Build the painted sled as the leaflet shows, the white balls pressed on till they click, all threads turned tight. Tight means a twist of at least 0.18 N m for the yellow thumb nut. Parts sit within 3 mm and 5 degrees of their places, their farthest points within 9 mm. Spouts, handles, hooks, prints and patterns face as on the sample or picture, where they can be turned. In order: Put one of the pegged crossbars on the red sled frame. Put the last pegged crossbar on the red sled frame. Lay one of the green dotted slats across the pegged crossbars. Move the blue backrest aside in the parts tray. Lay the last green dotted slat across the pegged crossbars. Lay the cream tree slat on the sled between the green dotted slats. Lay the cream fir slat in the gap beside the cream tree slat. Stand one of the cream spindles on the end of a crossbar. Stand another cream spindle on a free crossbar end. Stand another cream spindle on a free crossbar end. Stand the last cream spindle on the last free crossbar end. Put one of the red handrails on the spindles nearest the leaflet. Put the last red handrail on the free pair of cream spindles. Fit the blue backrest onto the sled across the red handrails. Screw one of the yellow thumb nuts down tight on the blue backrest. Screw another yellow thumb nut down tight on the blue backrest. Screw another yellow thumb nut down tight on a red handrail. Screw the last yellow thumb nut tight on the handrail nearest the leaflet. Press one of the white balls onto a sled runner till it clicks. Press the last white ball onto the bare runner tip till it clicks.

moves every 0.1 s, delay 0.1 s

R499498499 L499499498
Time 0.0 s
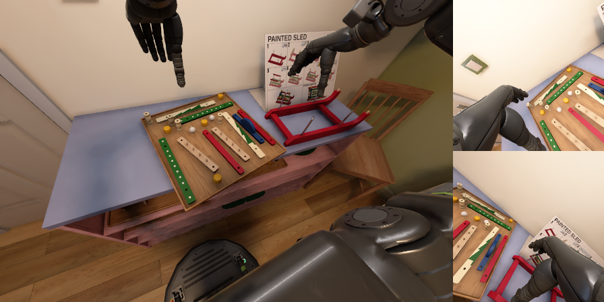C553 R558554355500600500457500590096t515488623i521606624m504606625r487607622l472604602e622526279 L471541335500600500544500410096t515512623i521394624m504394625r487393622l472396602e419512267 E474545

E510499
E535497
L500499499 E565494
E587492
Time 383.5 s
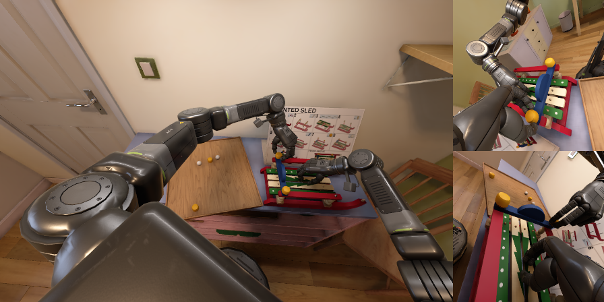C549 R583645334500600501416500555016t515532624i523562625m507563625r490540566l478539559e600597247 L555627356499600500425499566026t514474624i524433625m506433625r490458556l478458551e471576342 E534549

Ri501500501 L501500499500455499500t500502500m500498500
L502500499500458499500m500499500r500502503l500500503
L502499500500458500500r500502506l501502505
L502499500499459500500i499499500r500501505l500501503
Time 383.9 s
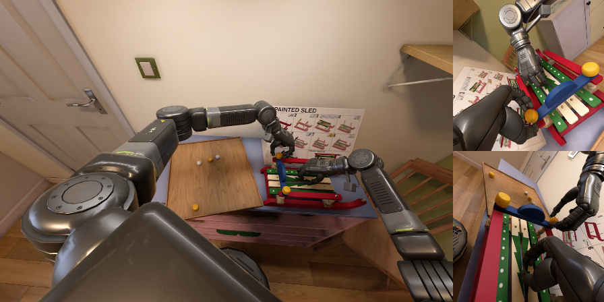C549 R584644334500600501417500555016t515531624i523561625m506563625r490540566l478539559e600597247 L555627356499600500400499506032t515477624i524431625m506430625r490458557l478458552e457575344 E534549

L502499500499459500500r500500503l501502505
Ri501502500 L502500500500456500500r500500502
L502500500500451500500r500500502
Rt497491502 L502500500500446500500r500500502l500500502
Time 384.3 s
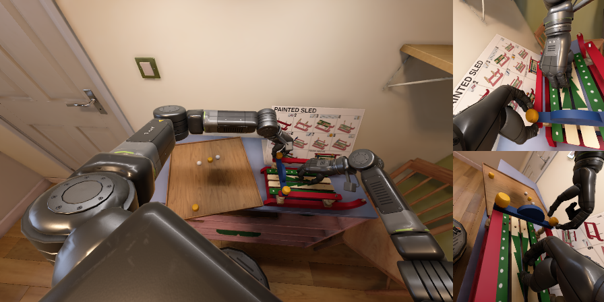C549 R584644334500600501417499555016t516531624i524561625m506563625r490540566l478539559e600597247 L555627356499600499414499449032t515477624i523430625m506430625r490460562l479461558e456575344 E534549

Rt497491503i500502501 L502500501500442500500r500500502
L502500501501439501500r500500502l500500501
L502500501500439501500r500500502
L501501499500454501500
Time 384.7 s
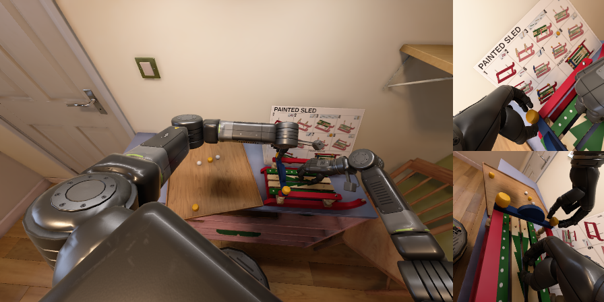C549 R584644334500600501417500555015t515532624i524562626m506563625r490540566l478539559e600597247 L555627357501600499477500403032t515477624i523430625m506430625r490460565l479461559e470582340 E534549

L501501499500477501500
Rt497488502
hold
Rt497487501i500500499
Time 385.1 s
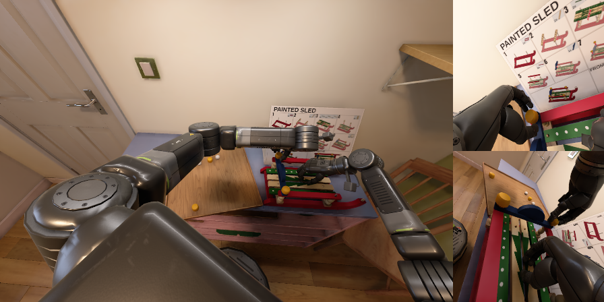C549 R584644334500600501417500555015t515533625i524563626m506563625r490540566l478539559e600597247 L555627356501600500519500402032t515477624i523430625m506430625r490460566l479461560e480584337 E534549

Lt500497500i500502500m500503500
L501500501500502501500t500495500i500504500m500505500
Rt498487502 L501500501500505501500m500505500e496495503
L501500500500511500500t500496500i500504500m500505500
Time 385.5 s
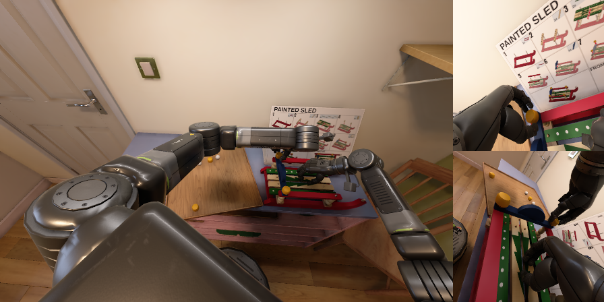C549 R584645334500600501417500555016t515532624i524563625m506563625r490540566l478539559e600597247 L555627356501600500518500402028t515475624i523431625m506432625r490460566l479461560e481584336 E534549

Rm501500500 L501500501500520500500t500501500i500504500m500505500
L500501501499537500500m500500499
Ri500500501 L501500501499552500500t500495499i500501500m500502499e455491514
L501500500500560500500t501485497i500503499m500505498r500500498l500500498
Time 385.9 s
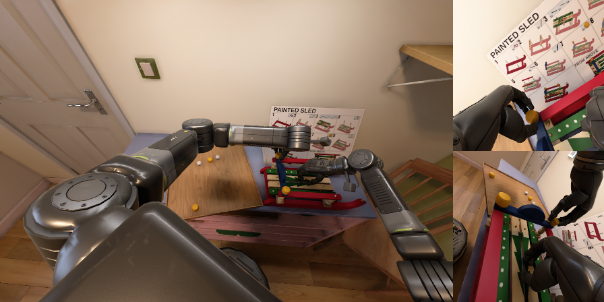C549 R584645334500600501417500555016t515532624i524563625m506562625r490540566l478539559e600597247 L555627357500600500487500401025t515475625i524435625m506436626r490460566l479461560e473582340 E534549

L501500499500560500500t501479494i499507497m500509496r500500497e458486510
L501500499500553500500i499509497m500509496l501500497e470481508
L502500500499546499500t501482494i498511497m499511496r500500497
Rt498489502 L502500500499544499500r500500497l501499497
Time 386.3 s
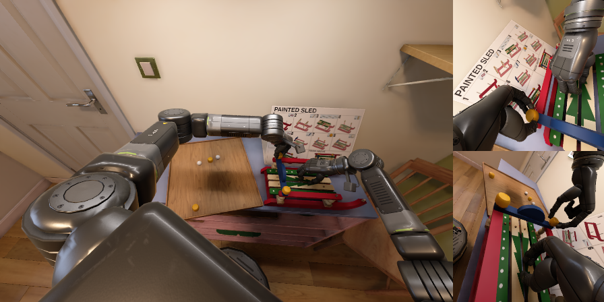C549 R584644334500600501417500555016t515531624i524561625m507562625r490540566l478539559e600597247 L555627356499600500419499442021t516470624i524434625m506436625r490460563l479461558e457576344 E534549

L502500500499542500500
Rt498490502 L501500500500541500500r500500497l500500498
Ri500502500 L501500500500541500500l500500498
Rt498490503 L501500499500544500500r500499497l500500498
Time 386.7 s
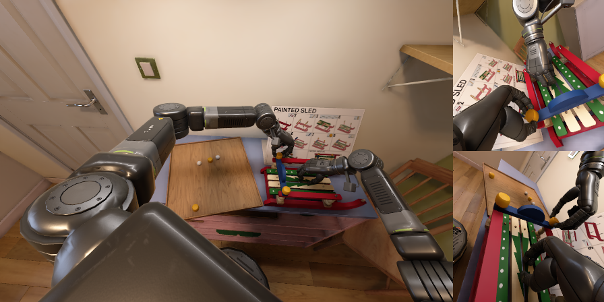C549 R584645334500600501416499555016t515531624i524561625m507562625r490540566l478539559e600597247 L555627357499600500400499498020t516471624i523434625m505437625r490460560l479460555e456573344 E534549

L501500499500545500500
Rt498490503i500502501 L501500499500549500500r500499498l500499498
Ri500500501 L501500500500554501500
Ri500499500 L501499499500545500500t500484495i499510497m501509496r499499499
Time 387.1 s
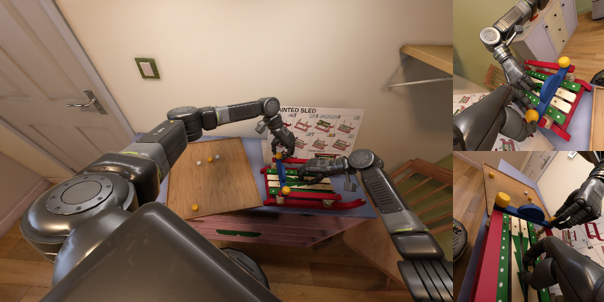C549 R584645334500600501417500555016t516533625i524563626m507562625r490540566l478539559e600597247 L555627357500600500419500559020t516471624i523434625m505437625r490459558l479460552e468575343 E534549

L500499499500524500500t500486496i499508498m501508497r499499499l500499499
Ri500499499 Lt500482495i499508498
Rt497488501 Lt501480494i499508497m500509496r500499499
R501517495
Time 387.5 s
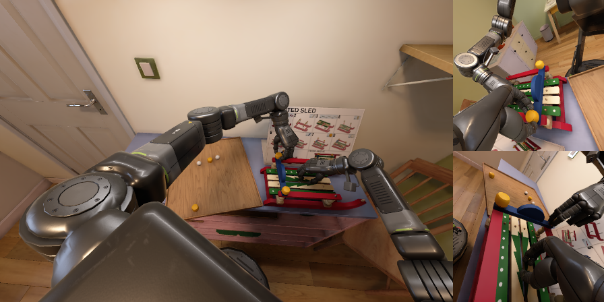C549 R584645334500600501417500555015t516533625i524562625m507562625r490540566l478539559e600597247 L555627356500600500449500586021t515472624i523436625m506437625r490458556l478458551e482573340 E534549

Rt497487501 Lt502485496i500506498m500507497
L500500500500498501500t501495499i500502500m500503499
L500500500500495501500t500501500i500499500m500499500r500501500
L500500500500489500500t500501500i499499500m500499500e484500505
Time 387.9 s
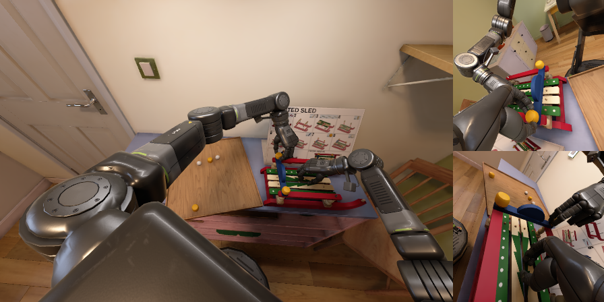C549 R584645334500600501417500555016t516532624i524562625m507562625r490540566l478539559e600597247 L555627356500600500449500586021t514472624i524435625m506437625r490457556l478458551e482573339 E534549

Ri500501501 L499500501501481500500t500501500i499498500m500498500
Rm499500501 L499500501501467500500t501502500i500497500m500498500
R502517495t497488503 L500501501501454500500t501504500i500495500m500496500
L500500501500451500500
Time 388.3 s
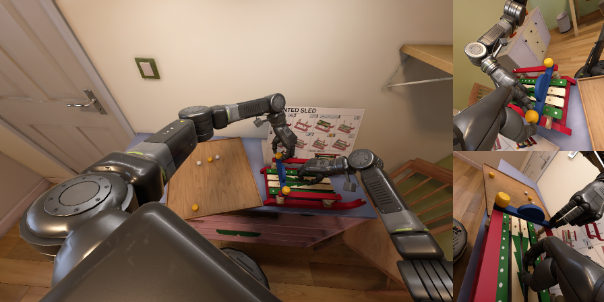C549 R583645334500600501417499555016t516531624i523561625m507562625r490540566l478539559e600597247 L555627356499600500427499569026t513475624i523433625m506434625r490458556l478458551e472574342 E534549

Rt497489503 L501499500500455499500i500499500m500498499e464495505
Rt497489502i501502500 L502499500500459499500t500500499m500498500r500500501l500500501
Rm501500500 L502500500500460499500t500499500i500501500r500500504l500502504
Ri500501500 L502500500499460500500t501499500i501500500r500501504l500501503e490500500
